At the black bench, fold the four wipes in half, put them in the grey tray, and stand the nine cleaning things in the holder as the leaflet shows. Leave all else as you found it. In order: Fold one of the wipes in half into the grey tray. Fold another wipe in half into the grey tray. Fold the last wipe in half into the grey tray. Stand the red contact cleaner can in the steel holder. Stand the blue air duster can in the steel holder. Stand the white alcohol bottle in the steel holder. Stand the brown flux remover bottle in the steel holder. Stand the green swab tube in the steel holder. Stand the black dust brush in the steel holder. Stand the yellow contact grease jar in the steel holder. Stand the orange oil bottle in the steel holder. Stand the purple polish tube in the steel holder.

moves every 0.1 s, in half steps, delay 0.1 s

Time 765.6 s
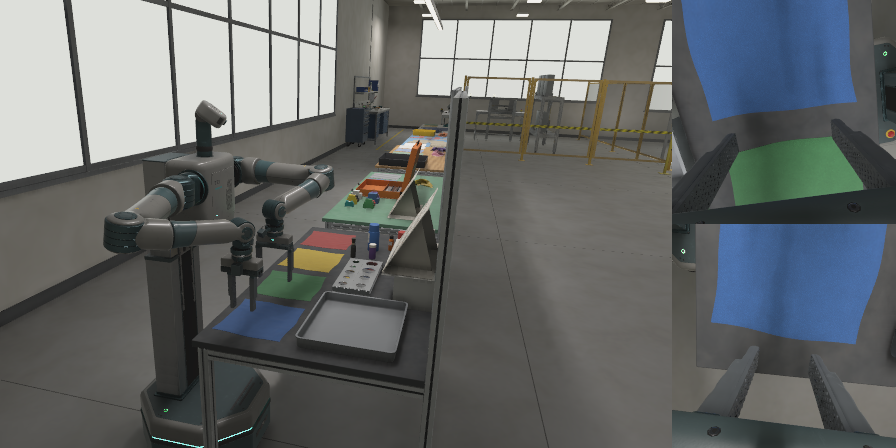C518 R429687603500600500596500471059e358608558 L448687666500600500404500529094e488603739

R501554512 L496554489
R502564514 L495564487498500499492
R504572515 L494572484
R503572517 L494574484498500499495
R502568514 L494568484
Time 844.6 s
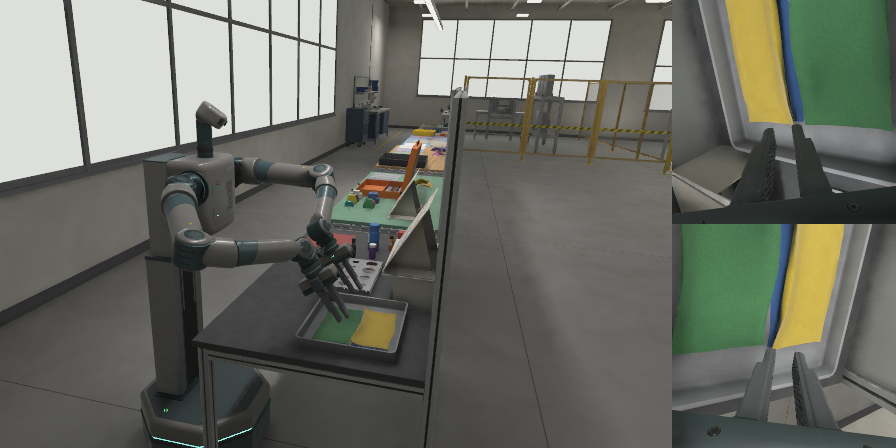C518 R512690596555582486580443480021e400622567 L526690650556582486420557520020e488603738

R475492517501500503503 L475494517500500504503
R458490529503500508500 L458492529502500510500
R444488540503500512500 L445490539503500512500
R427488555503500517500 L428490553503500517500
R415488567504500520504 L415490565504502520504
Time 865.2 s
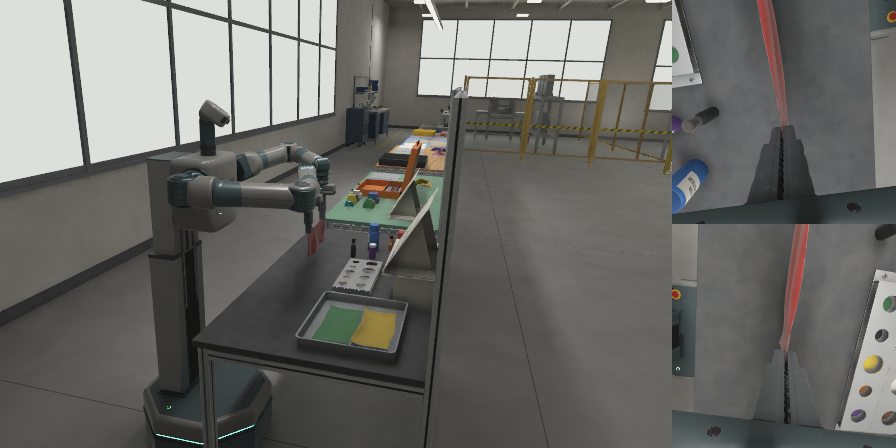C518 R475670757505600498597495474002e471608673 L489669809505600499404505526002e440598881

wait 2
R495498491 L495498491
R495498482 L495498482
R493496468 L493498468
R492496455 L492496455
R490496440501500498500 L489496442501498498500
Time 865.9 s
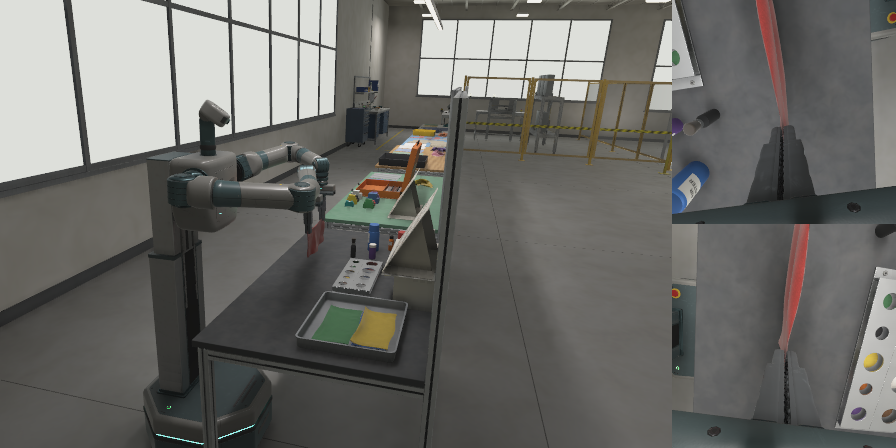C518 R475670755505600499597495474002e471608671 L489670808505600499404505526002e442597880

R488496431 L488496431
R487496417499500497500 L487496417499500497500
R488496406 L489494405497500497500e574472444
R488496391496500498500 L488494391e585464429
R489496380497500497500 L490494381498500495500
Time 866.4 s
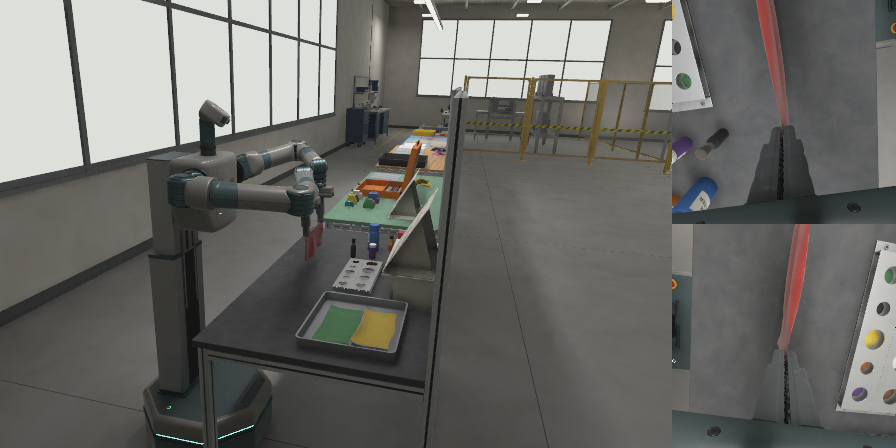C518 R473669742506600499596494474002e470608658 L487669794506600499404506526002e453593873

R490496372 L491494375
R491496371498500495500 L491496371498500495500
R494496370 L494496370498500495500
R495496372498500495500 L495496370496500494500e588476380
R497496371498500495500 L497496371496500494500
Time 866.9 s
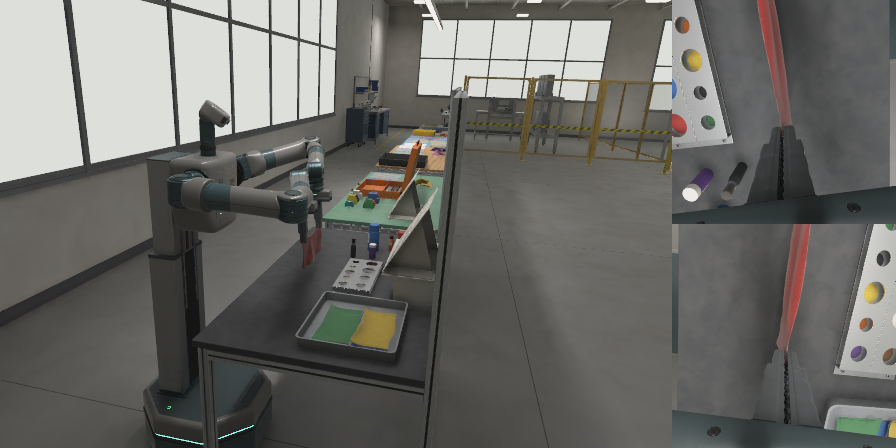C518 R472669718509600498596491475002e465608634 L486669770509600498404509525002e472587854

R497496371496502494500 L499496372497500492500
R499498372496502494500 L499496372497500492500
R501498373496500494500 L501496373497500492500e560486369
R503498372496500494500 L503498374497500492500e552488367
R503498372496500494500 L503498372497500492500e545490367
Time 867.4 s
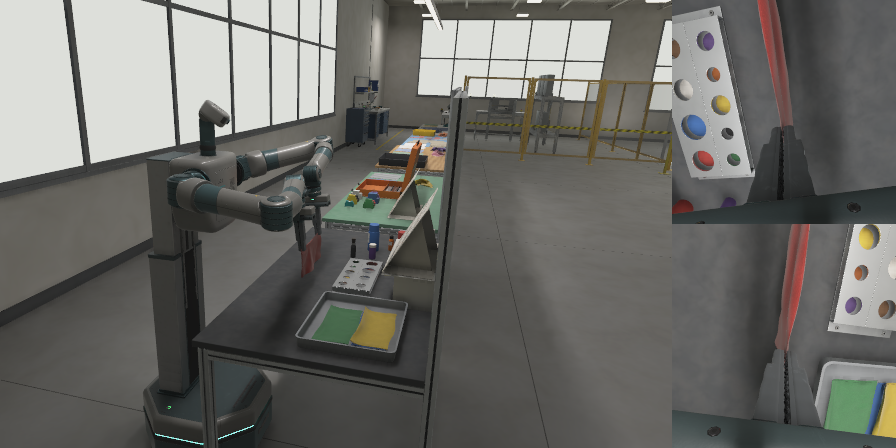C518 R472668693513599497596486474002e453607611 L486668745513599497404514525002e486583829

R504498370497500492500 L504498370497502492500e538496363
R506498366497500492500 L508498367497500492500e532498363
R509498364496500489500 L511498364496500489500e525500364
R512498363496500489500 L512498363496500489500e518500365
R514498363496500489500 L517498362496500489500
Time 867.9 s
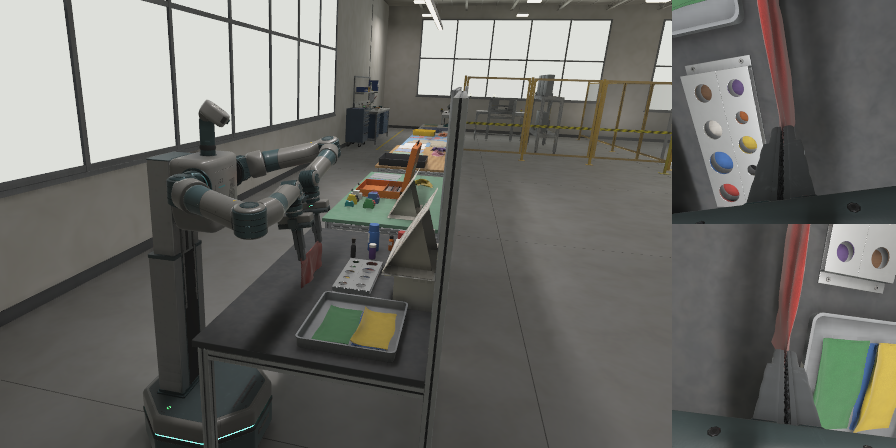C518 R474668667518598495595481475002e435607590 L488668719518598496405518525002e494581802

R518498363496500489500 L518498363496500489500
R524498366497500488500 L523498368497500488500
R528498370497500488500 L528498372495500487500
R532498376495500487500 L534498377495500487500
R536498382495500487500e422498464 L540498384495500487500
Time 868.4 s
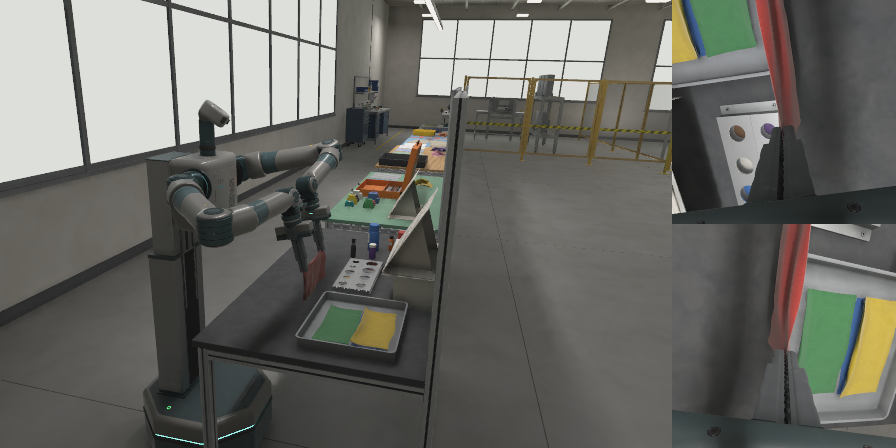C518 R478669640525597494593474475002e413608575 L491668692524597495406525524002e495582776

R543498392495500487500 L545498393495500487500
R547498401495500487500 L551498402495502487500
R557502409497502488500 L559502410495502487500
R565508415495502487500 L569506417495502487500e483518431
R576514420495500487500 L578514421496500485500
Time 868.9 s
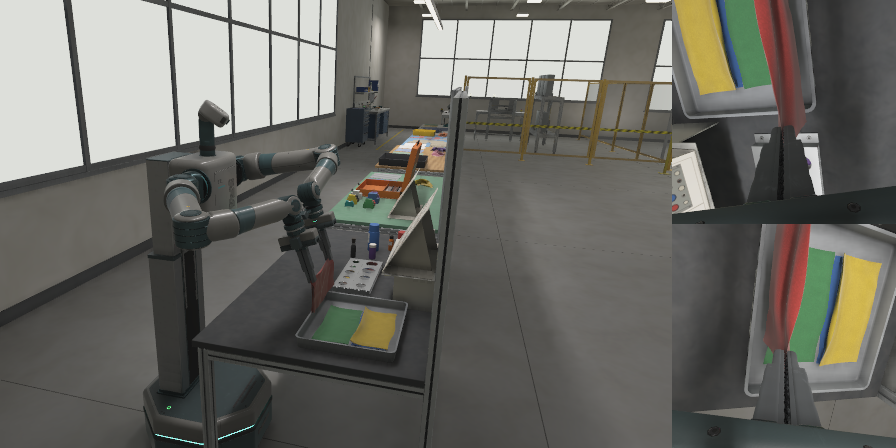C518 R486669618532594492591466476002e400608569 L500669671532595492409533524002e492584758

R584520422495500487500 L588518423496500485500
R586524427497500488500 L591524431496500485500
R586528436497500488500 L590526438495500487500
R581526447497500488500 L587526449495500487500
R575524457496500489500 L578526459496500489500
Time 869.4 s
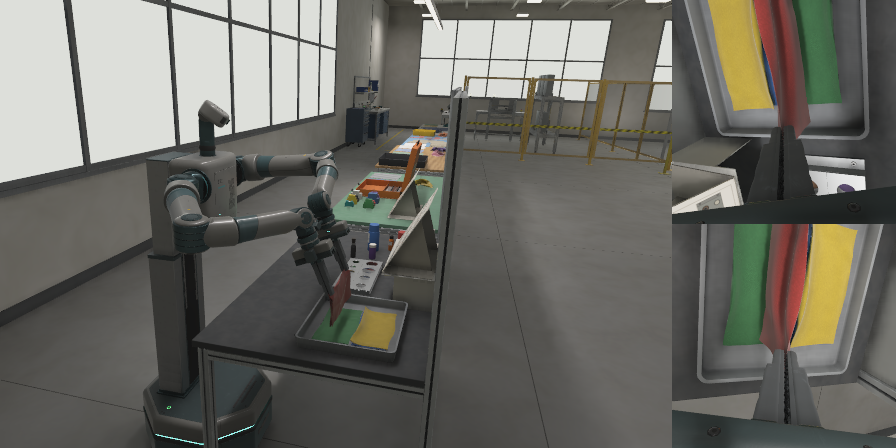C518 R502673603539591490588460477002e401611569 L516673655539591490412540523002e489590745

R564520465496500489500e529514513 L571520469496500489500
R555516475e531508514 L560518475
R544514481 L550512483497500492500
R533510486498500495500 L535510490
R520504494 L522504495
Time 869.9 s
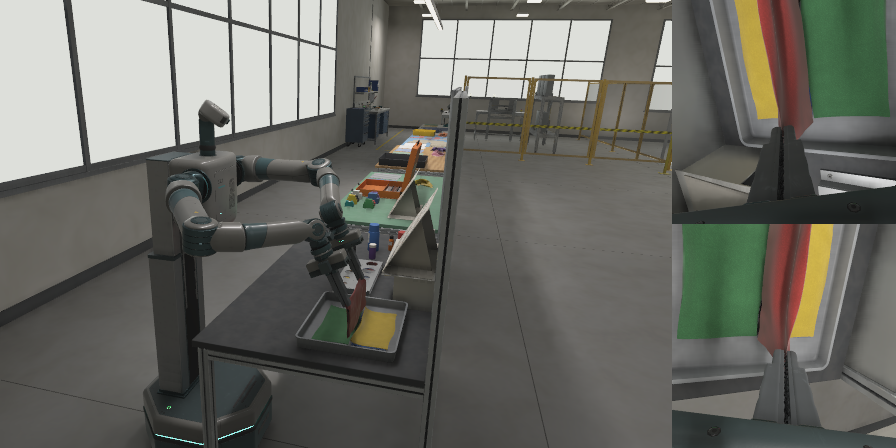C518 R515678595544589488586455477002e406613572 L529678647544589489414545522002e486597737

R510500498
hold
hold
L498498504
hold
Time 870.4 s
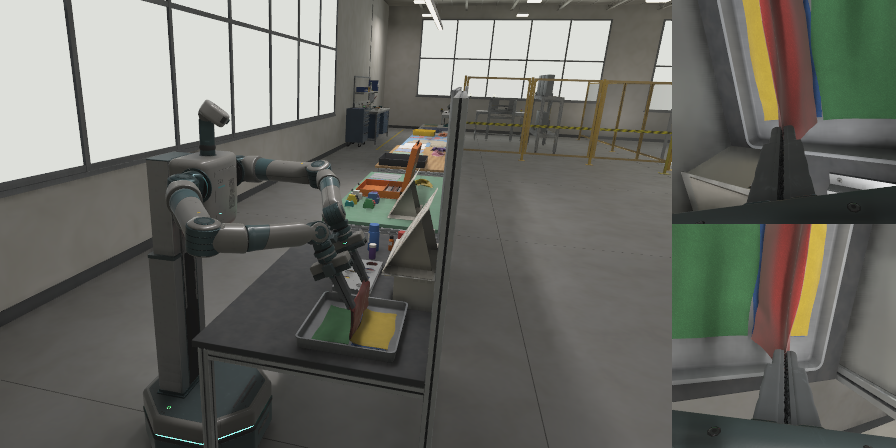C518 R518679594545588488585453478002e408614572 L532678646545588488414547522002e485598736

hold
hold
R498496504 L498498505
R498496505 L498498508
hold
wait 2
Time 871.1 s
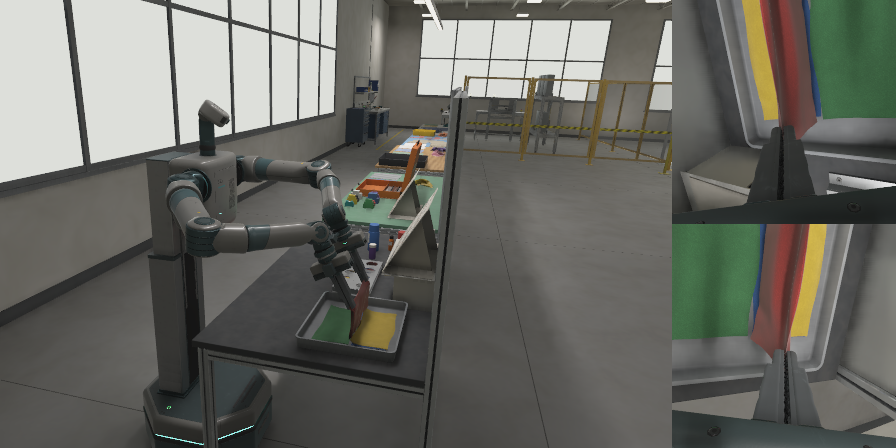C518 R518679594545588488585453478002e408614572 L532679647545588488414547522002e486598737

hold
R495502502 L494502504501502498500
R489506504 L489508506
R484516506 L483518508
R476522509 L476526509
R469532510 L468534512
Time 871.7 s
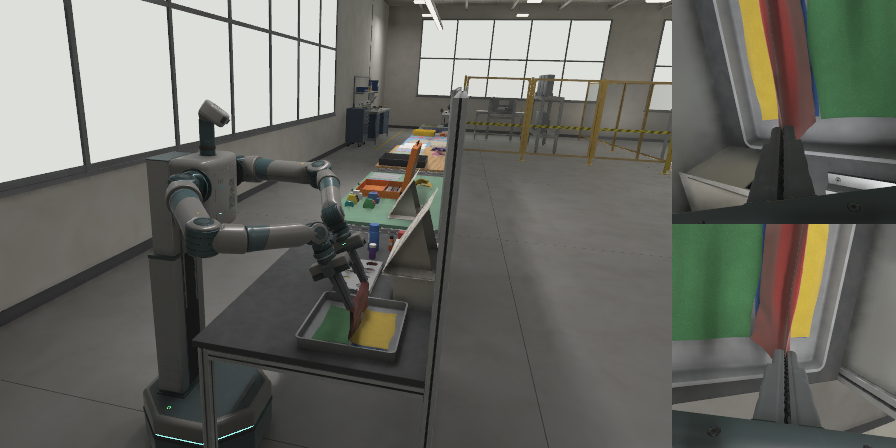C518 R517680595545588488585453477002e407615572 L531680647546588488415547523002e486599737

R464538512 L464540512
R459544512 L458544514
R457544513 L456544515
R457544513 L456544515
R454544514 L454544514
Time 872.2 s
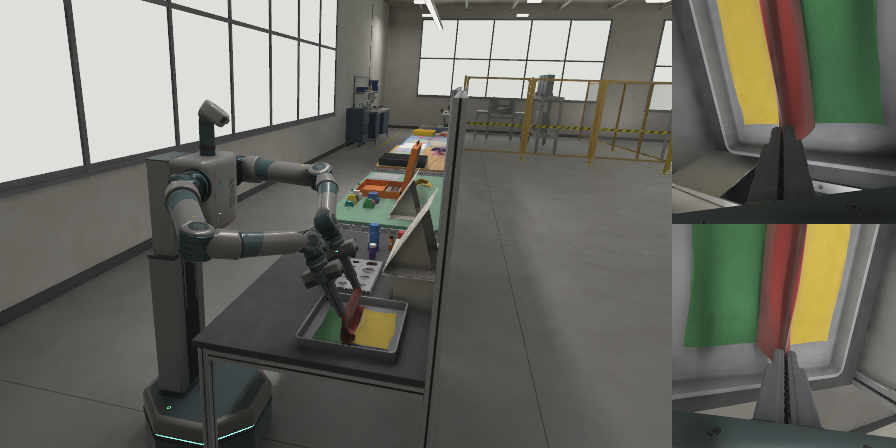C518 R511688597546588488585453478002e402618571 L525688649546588488415547523002e487602738

R454542514 L454544514
R452542513 L453542516
R452540513 L451542515
R451540515 L451540515
R452540513 L451540515
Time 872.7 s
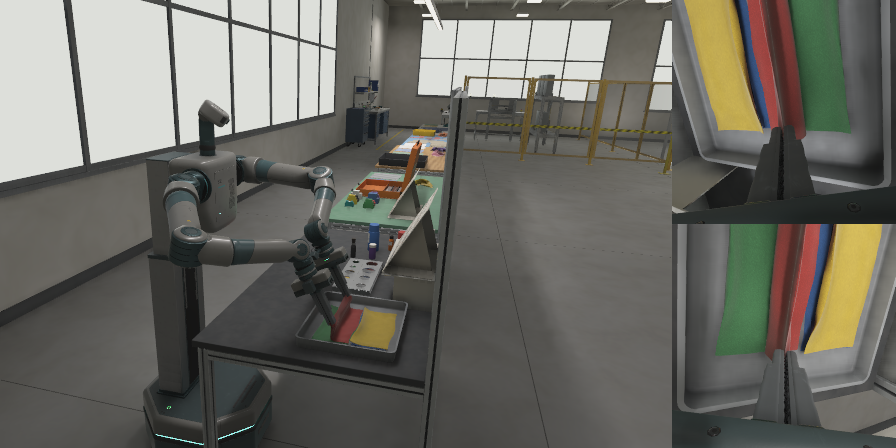C518 R502697599546588488585453478002e397621569 L516697652546588488415547523002e487606739

R451540515 L451540515
R455534512 L454536514
R459530512 L461530513
R467522509 L469522510
R474516508 L476516509
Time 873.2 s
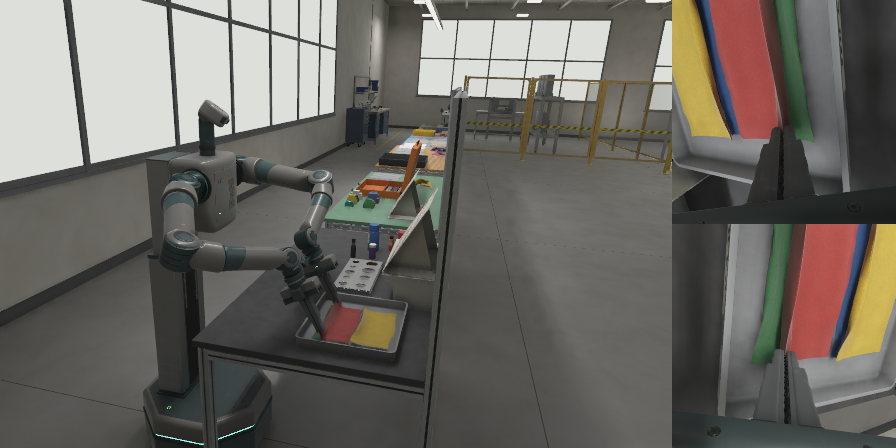C518 R493704601546588488585453478002e391624568 L507705654546588488415547523002e487610739

L484510506
L491504505
R497500503500500500500
hold
hold
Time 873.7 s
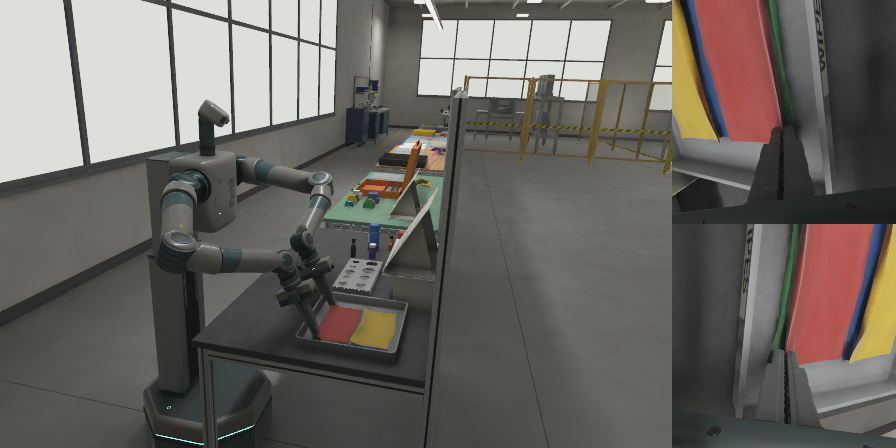C518 R490707602545588488585453477002e389625567 L504707655546588488415547523002e487611739

hold
R504494502500500500518 L504494502500498500518
R507490499e511490501 L508490502
R504488502e509490500 L504488500497498501500
R497490503 L497490503
R489490506 L487490505
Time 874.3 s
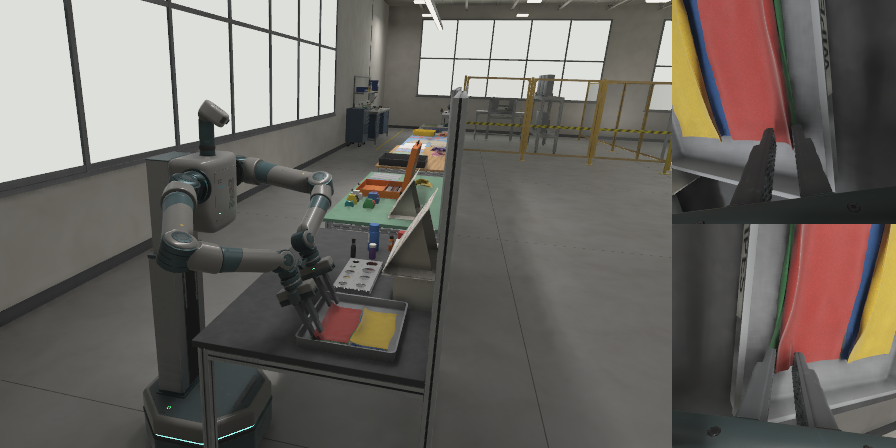C518 R491706602545588488585453477020e390624567 L505706655546588488415547522020e487611739

R481486507 L481486507500500500500e499488497
R477476507 L477476507
R474466508 L474466508
R472452509 L472452509
R471442511 L469442510
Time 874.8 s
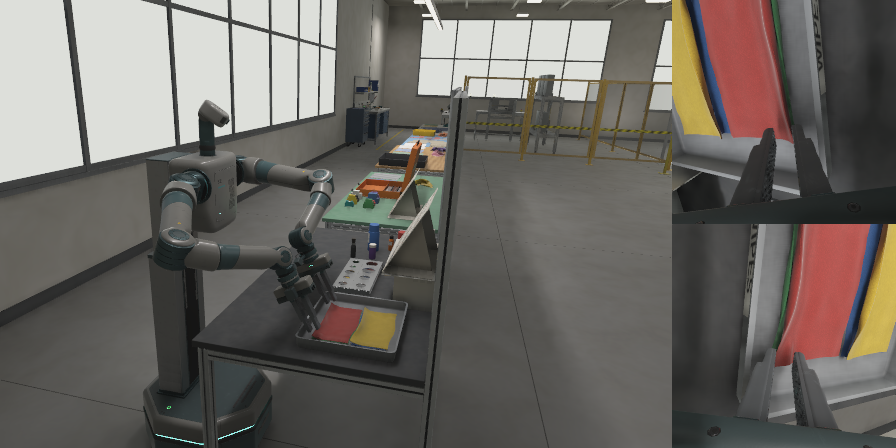C518 R488703602545588488585453477020e388622566 L502703655545588488415547522020e487608739

R465434510 L465434510
R462436511 L462436511
R469452510 L469454510
hold
L493490506
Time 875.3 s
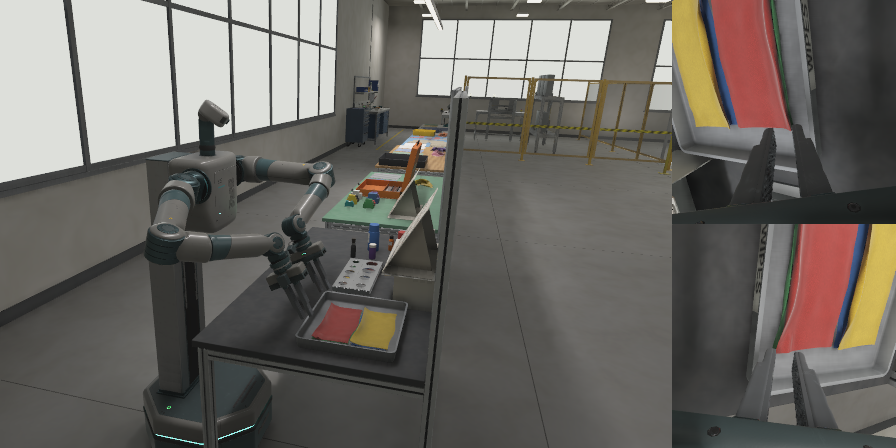C518 R482692604546588488585453477020e382617565 L495692657545588488415547522020e488600740

hold
hold
hold
hold
B502506497
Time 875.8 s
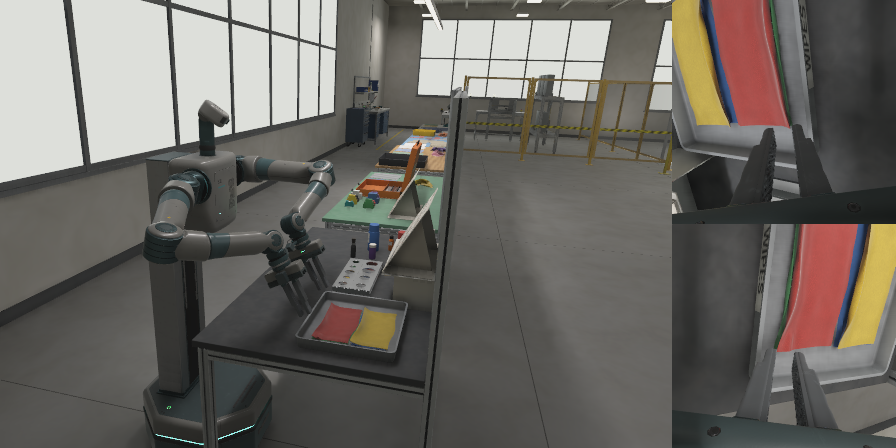C518 R481691604545588488585453477020e381617565 L495691657545588488414547522020e488599741

B505516491
B508527484
B511538479
B515547475
B517555470
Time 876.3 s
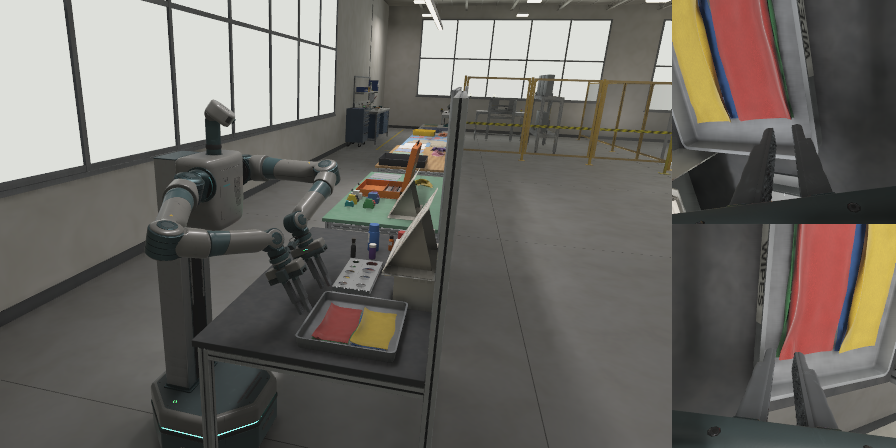C518 R481691610545588486584453473020e380617573 L497691662545588486416547526020e493599745

R499498502 B519560467
B520564464
B521565464
B521564464
B520561466
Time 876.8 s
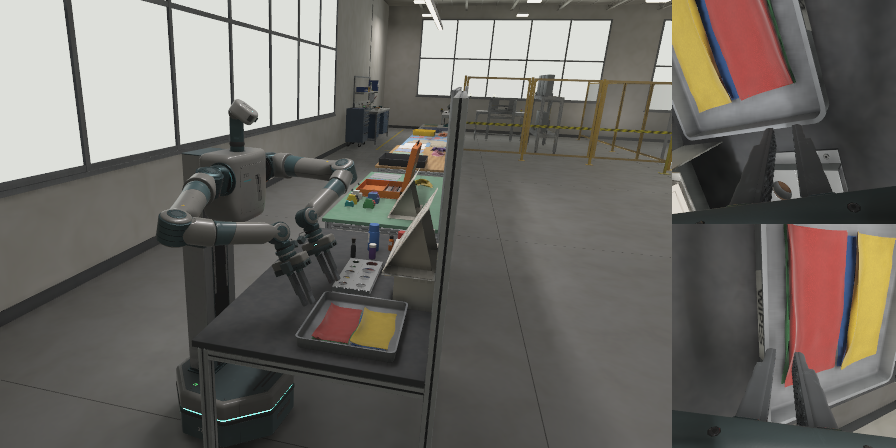C518 R483691625543588481580453463020e378617600 L506691674543588480420547537020e512599756

B518556468
L497498501 B515549473
B512540478
B509530483
B506519489
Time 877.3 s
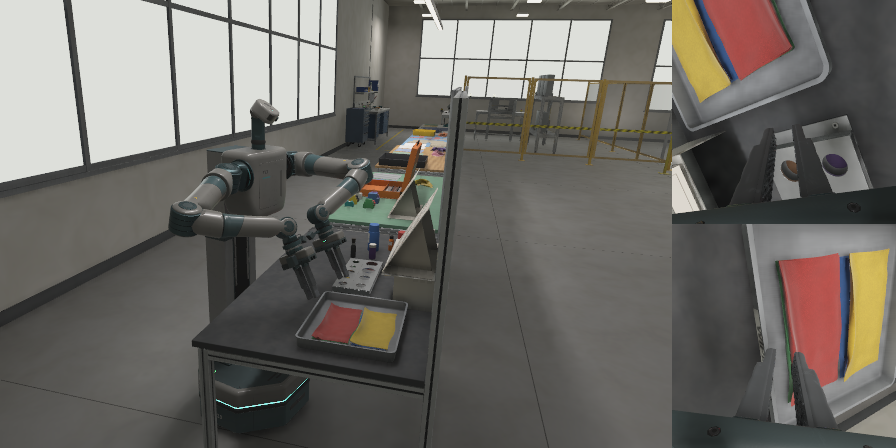C518 R486691636540588476576453455020e379617623 L514691683540588476424547544020e529599764

B503509495
hold
hold
hold
hold
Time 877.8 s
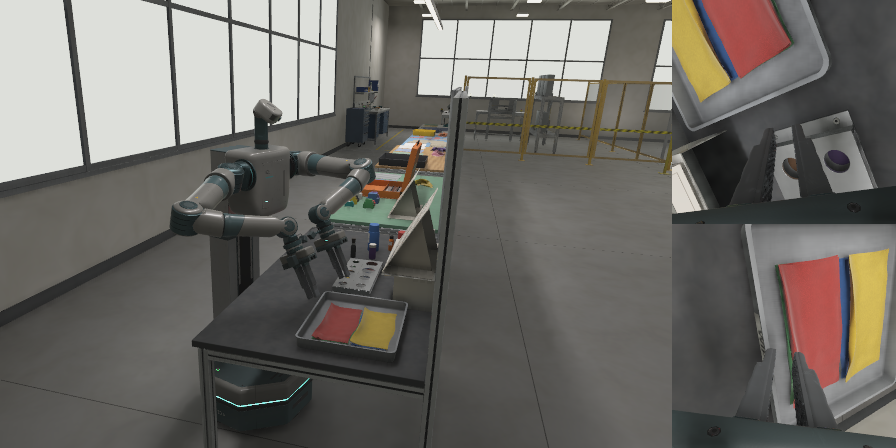C518 R486691637540588476575453454020e380617627 L515691683540588476424547546020e532599765

hold
R498496504 L501492512502494501503
R492496503501500503500 L504484520503486503505
R488494503 L507470532504476506500
R486492507503498503500 L514460546507468508506
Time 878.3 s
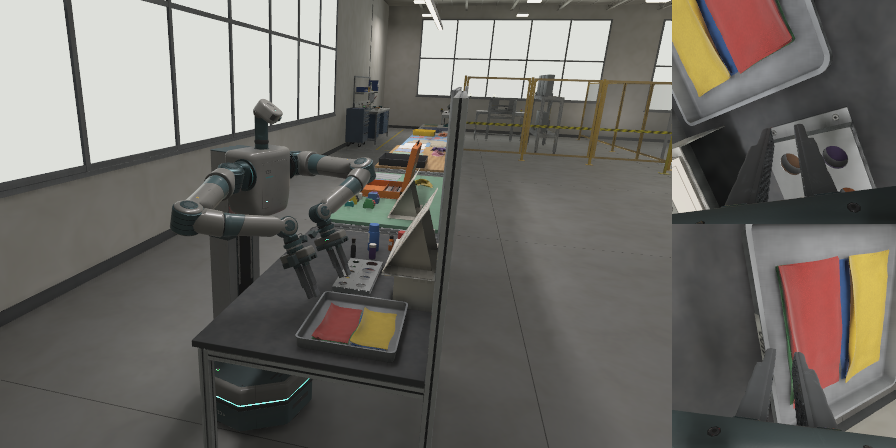C518 R486691637540589476576454454020e380617627 L515690685540589478422546543025e532599766

R483490508502498505500 L518450561508458510500
R481490509504498506500 L521444574509448513504
R476490509503498508500 L523442581509442515500
R476490509505498509500 L525442584508440517505
R476488509505498509500 L525448584508438517500
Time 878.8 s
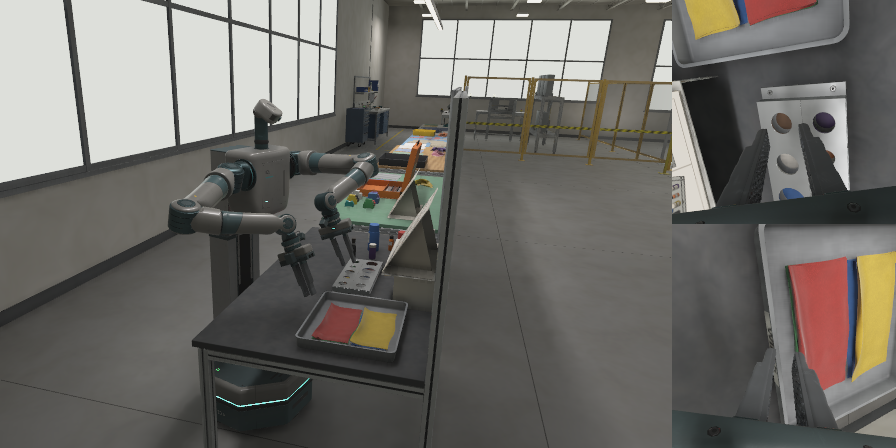C518 R483690638537591478578458454020e378616627 L519680697537593495409537518040e536594770

R476488509505498509500 L525454584508438517504
R476488509505498509500 L527462585506438516500
R476488509505498509500 L527468585503438517503
R476488509504498506500 L527472585501436516500
R476488509504498506500 L529476586500436515504
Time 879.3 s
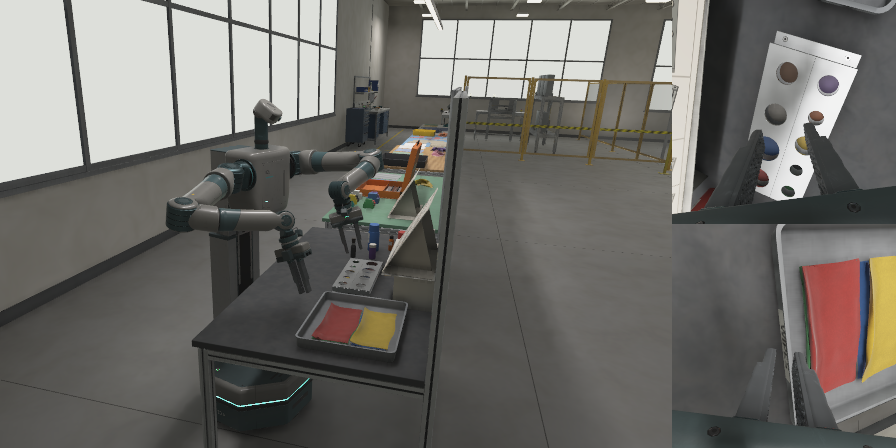C518 R478688639532593482581464454020e376614627 L525672713525596511406526480047e542590780

R475490511503498508500 L529476586498438514500
R476490509505498509500 L531478587498438514504
R475488511505498509500 L531478587495438515500e539498593
R476488509505498509500 L531478587495436515503e537496598
R476488509503496508500 L533480586493436515500
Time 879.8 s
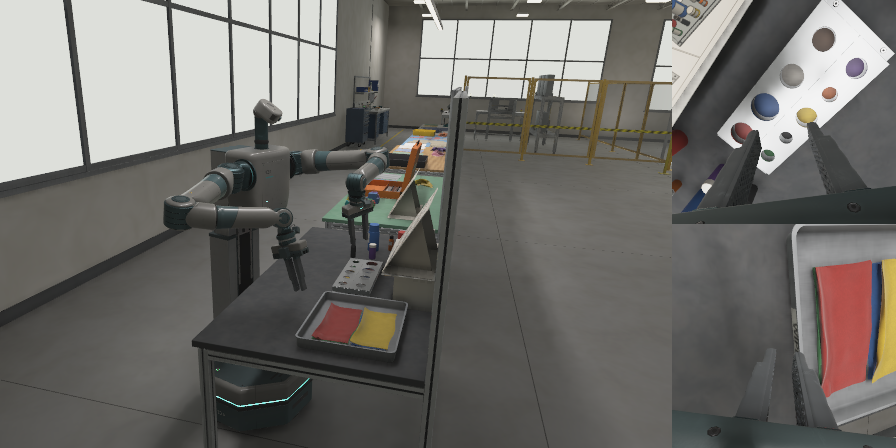C518 R473686641527595485583469454020e374613628 L531668729508598516421516441058e551590797

R476488509503498508500 L533480586494436513504
R476488509503498508500 L536484585492438512500
R476488509505498509500 L537484583493438510500
R474488508505498509500 L540486582491436509500
R476488509505498509500 L540486580492436507505
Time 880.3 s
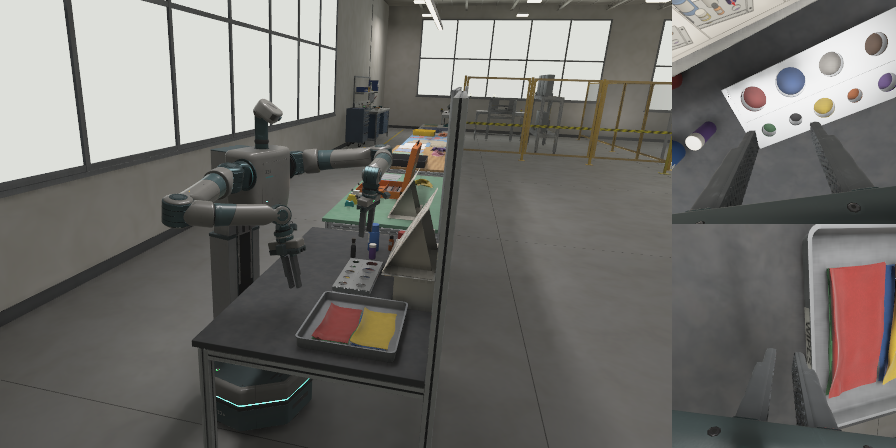C518 R469684642522597488585475454020e372611628 L538665746494599511452507413062e557590819

R474488508503498508500 L541488578492436507500
R476488509503498508500 L542490576493436506500
R476488509503498508500 L544492573494436504500
R476488509505498509500 L545492571497436503504
R476488509505498509500 L545494569498438504500e491498588
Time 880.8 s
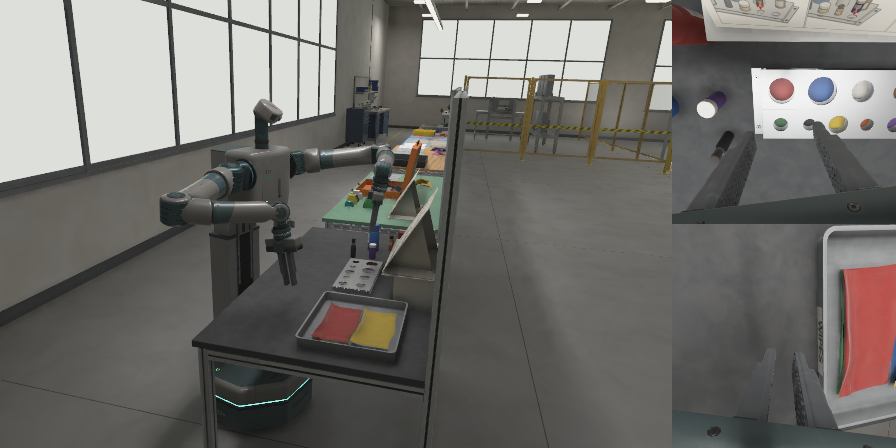C518 R464682643517598491587481455020e371610628 L547663760487599501494501400071e559591842

R474488508505498509500 L546496567498438504500
R474488508503498508500 L549498566498436504500
R474488508503496508500 L550500569499436502500
R476488509503496508500 L552502570499436502500
R476488509503498508500 L554502569499438502503
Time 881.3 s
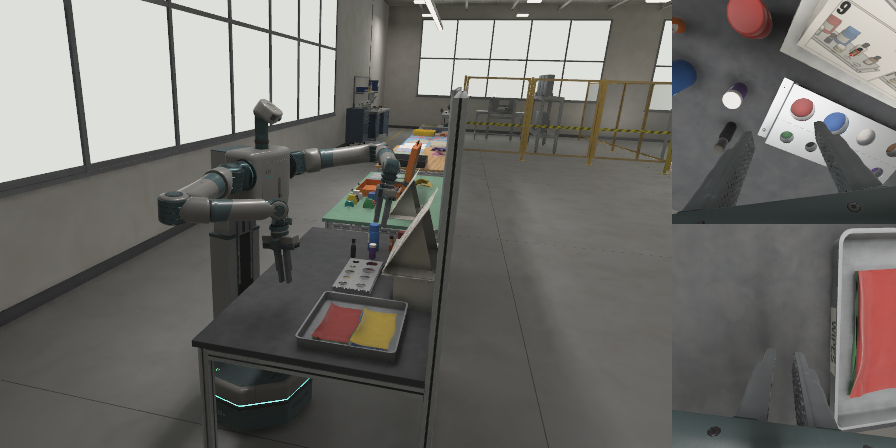C518 R460680644512599494589487456020e369610629 L556663773486599494536500407071e556591860

R476488509505498509500 L558502566499438502500
R476488509505498509500 L561504563499438502503
R474488508505498509500 L562506557499436502500
R474488508503498508500 L565508550499436502500
R474488508503498508500 L568510538499436502500
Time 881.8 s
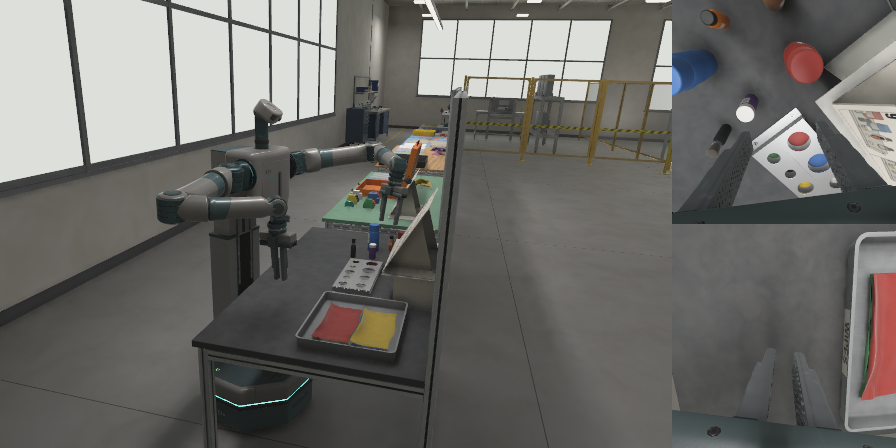C518 R455678646506600497590493457020e368609629 L568664785488599488572500431076e553593874

R474490508503498508500 L570512525500438500500e494500513
R477490507503498508500e503492499 L566518510500444500500
R480492504503498508500 L561526497499452497500
R485492504 L550530492499464497500
R488494503 L539532491500474500500
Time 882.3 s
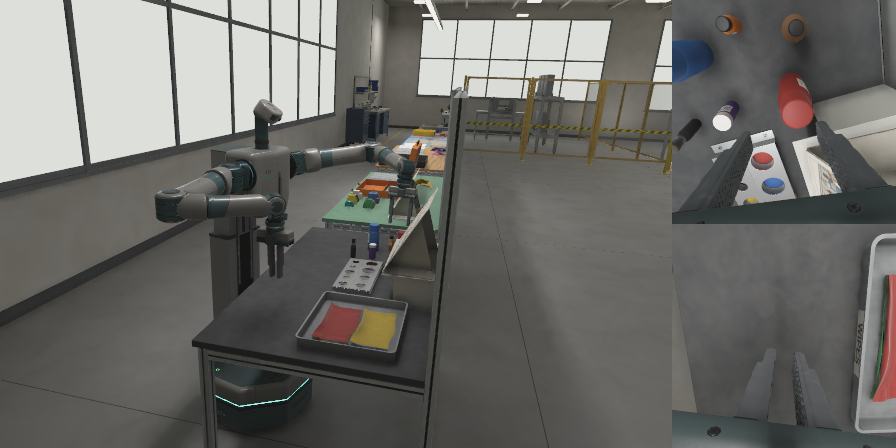C518 R451676647501600499591499458020e367608629 L581667788493598484593500463076e551594877

R492496503501500503500 L525522494
hold
hold
hold
L499500502499500497500
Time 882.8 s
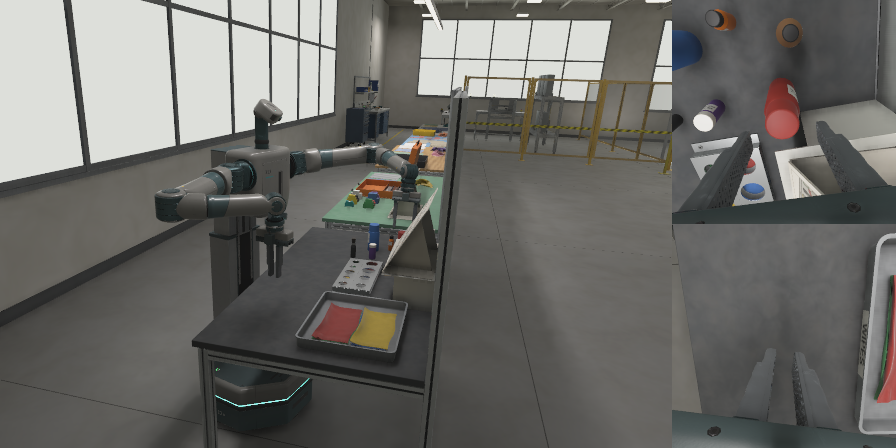C518 R450676647500600500591500459020e367607629 L586671787494598483596501472076e552595875

hold
hold
L497498501500500500500
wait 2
R497498501
hold
R496498500
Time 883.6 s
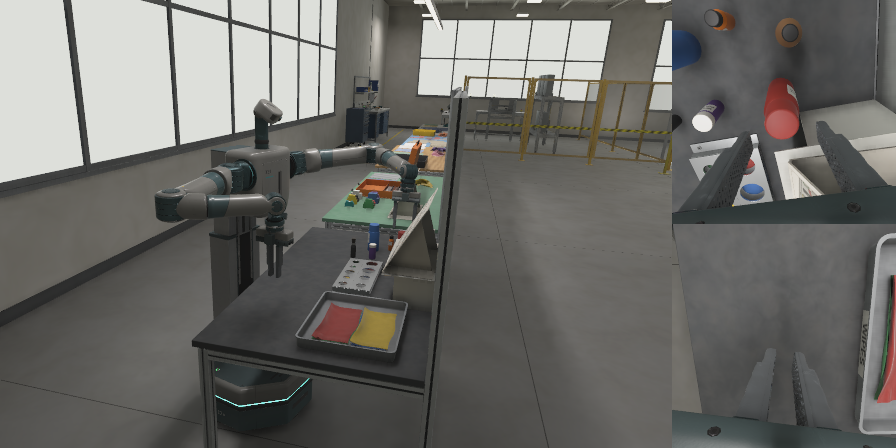C518 R450676647499600500591500459020e367607629 L585671787495598483596500472076e552595875

hold
R497500501 L499498502
hold
hold
R499498502 L497506501
L497512501
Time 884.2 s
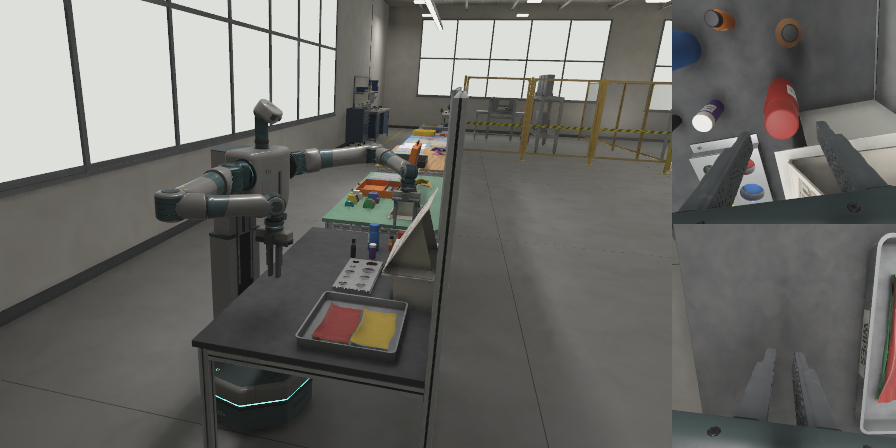C518 R450676647499600500591500459020e367607629 L586671787495598483596500472076e552595875

L496524500
L496534500
L497546501
L497554501
L498562504
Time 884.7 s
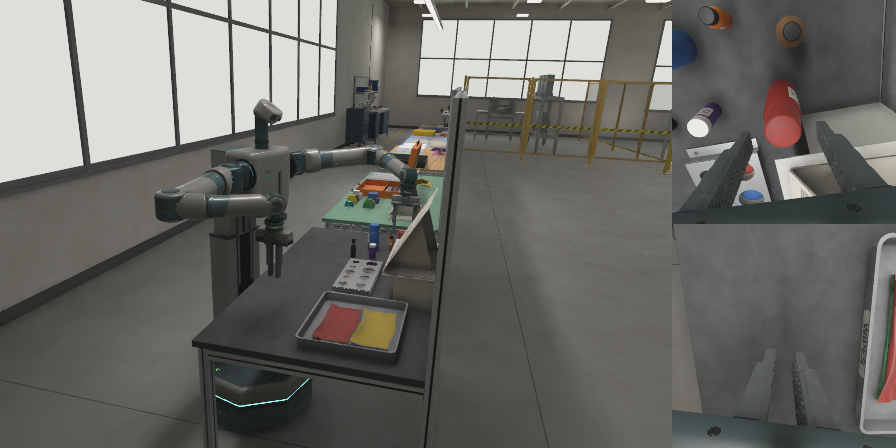C518 R450676647499600500591500459020e367607629 L585677787495598483596500472076e553597874

L497564501
L499558502
L499550502
L499538502
L497528501
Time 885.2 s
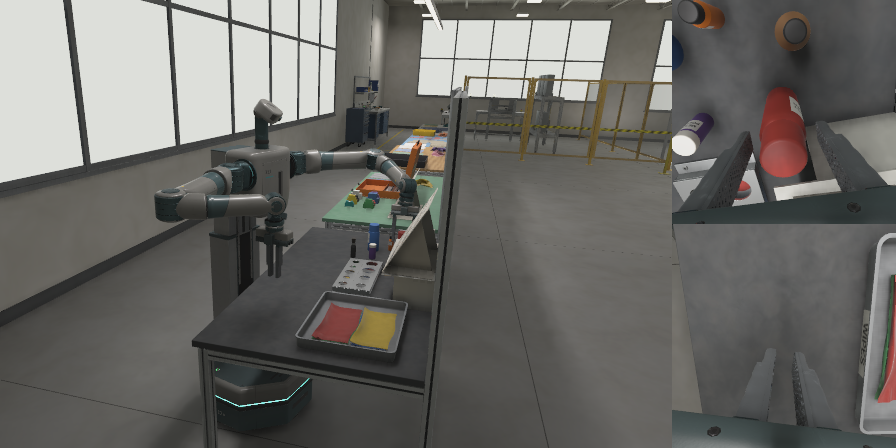C518 R450676647499600500591500459020e367607629 L585689787495598483596500471076e553603873

L499516502
hold
L499502502
L499500502500500500494
hold
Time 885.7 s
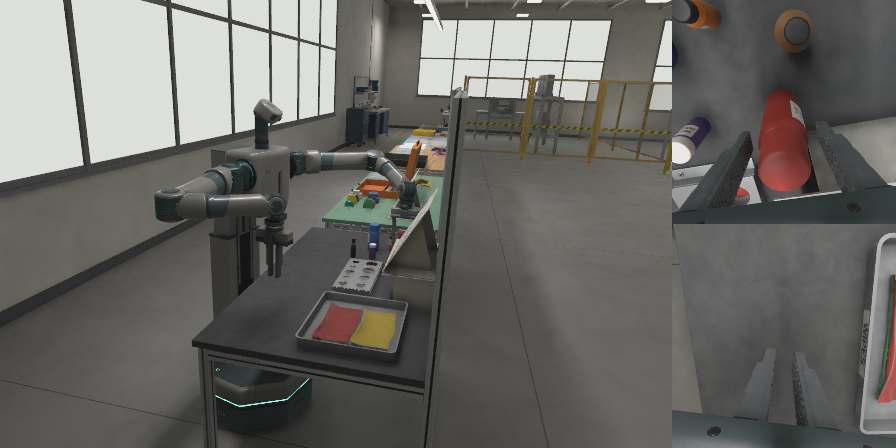C518 R450676647499600500591500459020e367607629 L585692787495598483596500471076e553605873

L497498501500500500494
hold
L497498501500500500494
hold
L499498502500500500494
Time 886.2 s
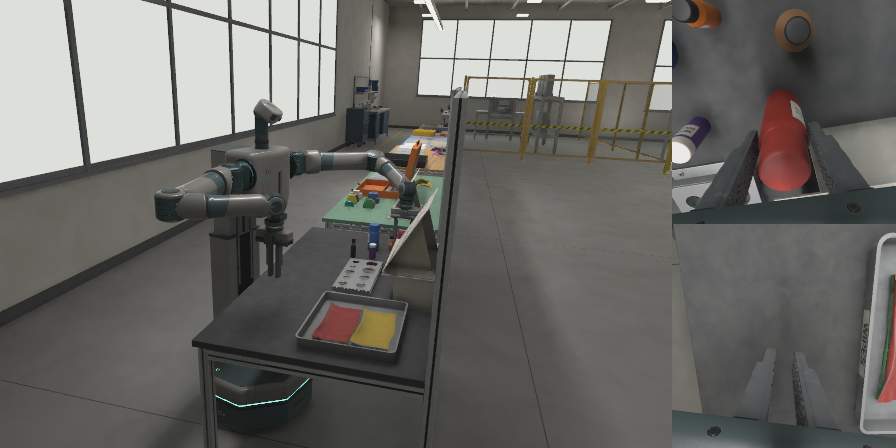C518 R450676647499600500591500459020e367607629 L585692787495598483596500472058e554605873

hold
L499498502500500500494
hold
L499498502500500500494
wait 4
L498498499
hold
hold
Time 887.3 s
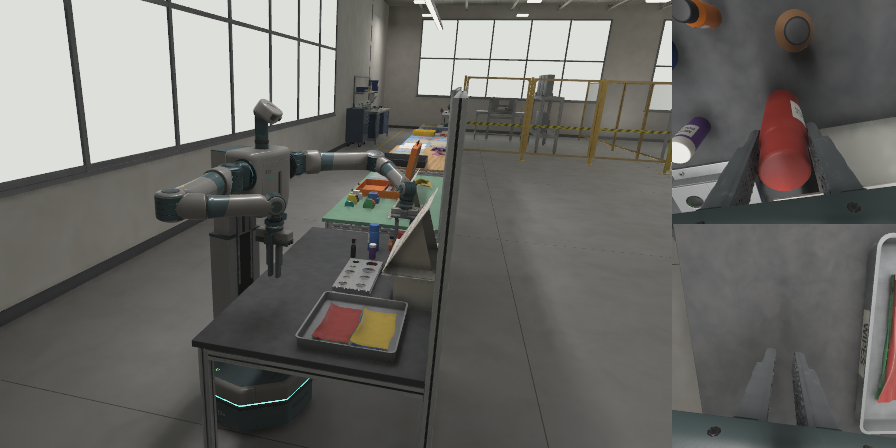C518 R450676647499600500591500459020e367607629 L585692787494598484596501472051e554605873

L497488501
L497474501498500499500
L497452503499498497500
L494436504499500497500
L480422506499512497500
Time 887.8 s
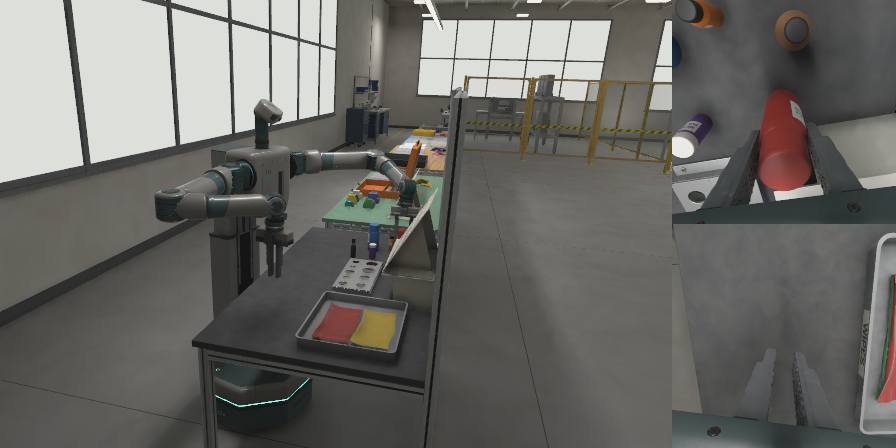C518 R450676647499600500591500459020e367607629 L585688787495598483596500472051e553604873

L466418507500528500500
L452430509500546500500
L446446508500558500500e496474505
L446466508500566500500e499486502
L449478505500568500500e502492496
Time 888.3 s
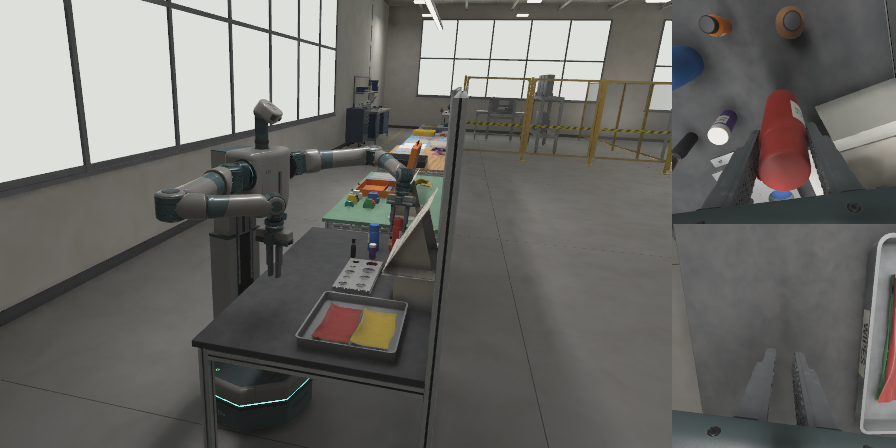C518 R450676647499600500591500458020e367607629 L578675788492599485586499450051e552598877

L453486503502570501500e505498489
L456494500502570501500e507496479
L460496497502570501500
L464496492500570500500
L465496491500570500500
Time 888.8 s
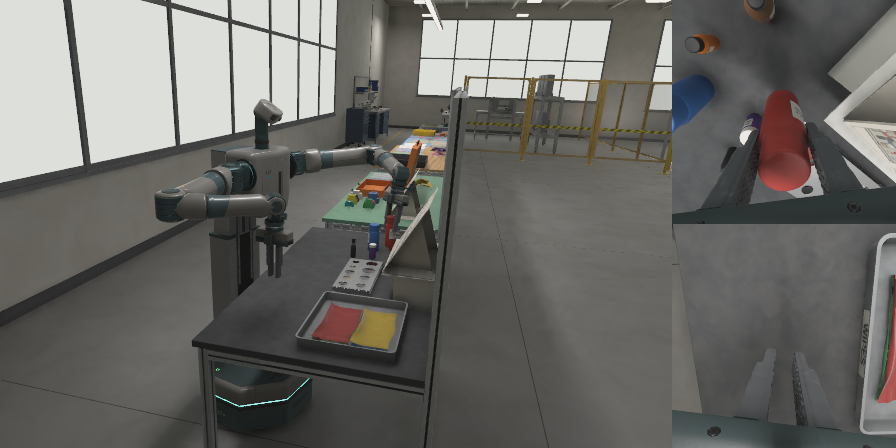C518 R450676647499600500591500459020e367607629 L569673788486599491554500416051e552597875

L466496489500568500500
L466498487500568500500
L468498483500568500500
L469498481500570500500
L470498480500570500500
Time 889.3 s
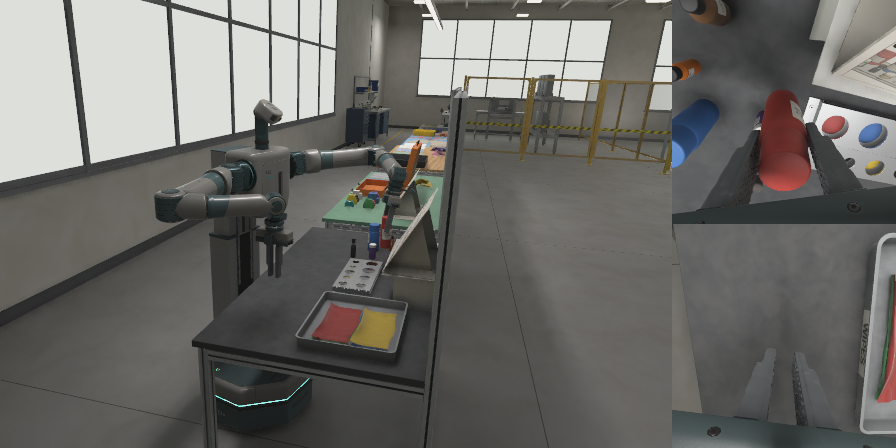C518 R450676647499600500591500459020e367608629 L563673785483599498509500400051e554597869

L472498479500570500500
L473496477500570500500e512492449
L476496476500570500500
L476496476500570500500
L478498477500570500500
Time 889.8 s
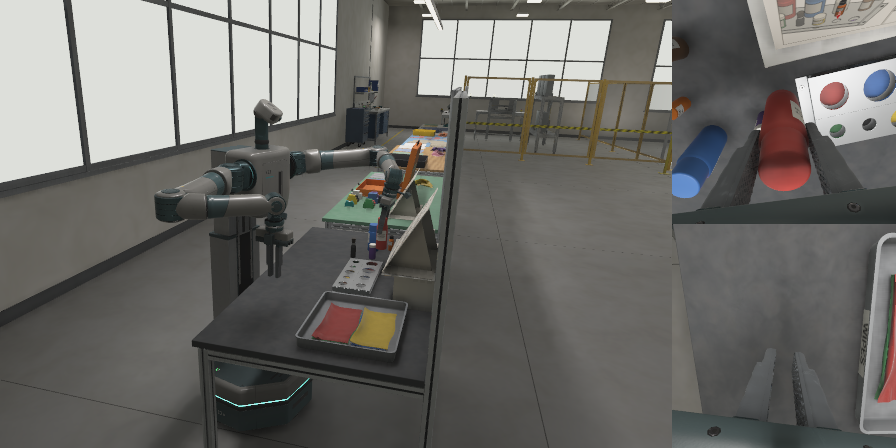C518 R450676647499600500591500459020e367607629 L558673780484599506462500408051e557597861

L479498475500568500500
L479498473500568500500
L479498473500568500500
L481500469500570500500
L482500468500570500500
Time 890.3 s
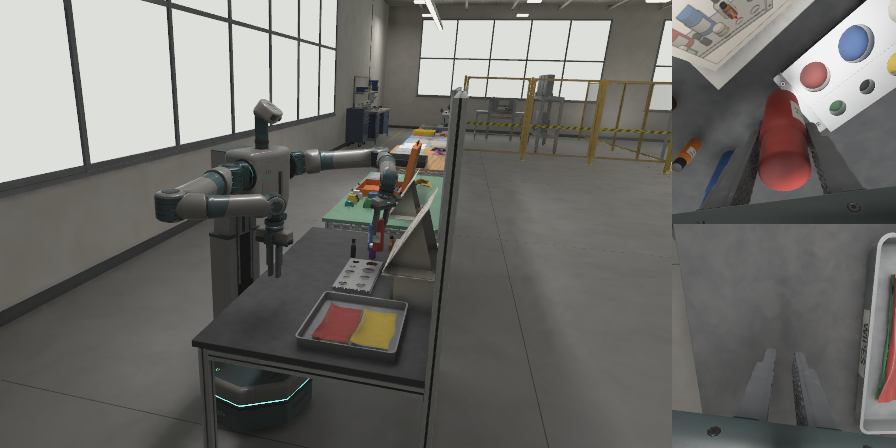C518 R450676647499600500591500459020e367607629 L554674775489599513424500435051e558597851

L481502465500570500500e505500441
L482504463500570500500e503494444
L482508463500570500500e503496446
L482510463498570499500
L483512464498570499500
